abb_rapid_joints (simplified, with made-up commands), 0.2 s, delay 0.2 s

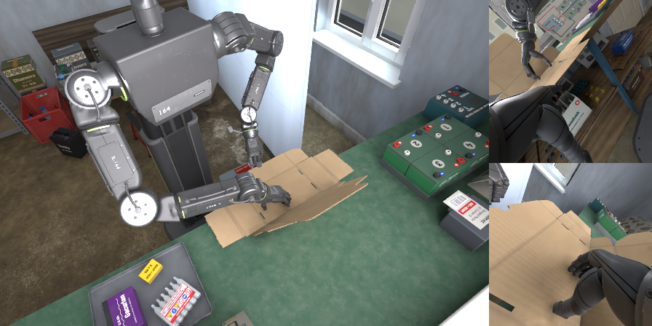R joints 41 14 -81 87 48 -47 -8, 389 111 774, 0 1 -100, 21 98 1, 55, tips 12 4 104, 17 72 105, 3 72 105, -10 74 102, -24 76 92. L joints -39 58 -44 120 -57 -30 86, 165 195 721, 12 -6 -99, -88 46 -14, 81, tips 15 26 96, 23 -119 83, 4 -34 54, -8 -32 50, -21 -26 50. Torso joints 768. Base. Camera 787 -253 1616, -55 36 -75, 62 78 -8
T_ROB_R: MoveAbsJ [41.1,13.7,-80.7,87.4,47.6,-46.9,-7.8], v10, fine, tool0;
T_ROB_R: g_MoveTo 55.5;
T_ROB_R: Set_thumb [12.1,4.1,104.2];
T_ROB_R: Set_index [17.4,72.4,105.3];
T_ROB_R: Set_middle [3.2,71.9,104.8];
T_ROB_R: Set_ring [-10.3,74.2,102.0];
T_ROB_R: Set_little [-23.5,75.7,91.5];
T_ROB_L: MoveAbsJ [-39.0,58.3,-43.7,120.0,-57.1,-30.2,85.5], v10, fine, tool0;
T_ROB_L: g_MoveTo 80.6;
T_ROB_L: Set_thumb [14.8,25.6,96.2];
T_ROB_L: Set_index [22.6,-119.3,83.1];
T_ROB_L: Set_middle [4.3,-34.0,53.9];
T_ROB_L: Set_ring [-7.9,-31.7,49.7];
T_ROB_L: Set_little [-21.4,-26.0,49.8];
Set_torso [767.6];
Set_base [0.0,0.0,0.0];

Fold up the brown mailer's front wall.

T_ROB_R: MoveAbsJ [40.7,13.6,-81.1,85.9,47.9,-46.0,-8.8], v30, fine, tool0;
T_ROB_R: g_MoveTo 56.3;
T_ROB_R: Set_thumb [13.1,6.0,105.2];
T_ROB_R: Set_index [17.8,74.9,105.2];
T_ROB_R: Set_middle [3.2,75.0,105.8];
T_ROB_R: Set_ring [-10.2,74.3,101.7];
T_ROB_R: Set_little [-23.3,74.9,91.5];
T_ROB_L: MoveAbsJ [-34.3,72.2,-43.6,133.4,-39.4,-32.4,75.3], v300, fine, tool0;
T_ROB_L: g_MoveTo 80.2;
T_ROB_L: Set_thumb [14.7,26.6,95.5];
T_ROB_L: Set_index [21.1,-123.3,77.8];
T_ROB_L: Set_middle [4.3,-34.0,54.1];
T_ROB_L: Set_ring [-7.8,-31.2,49.8];
T_ROB_L: Set_little [-21.5,-29.9,45.9];
Set_torso [766.5];
Set_base [0.1,0.2,0.0];
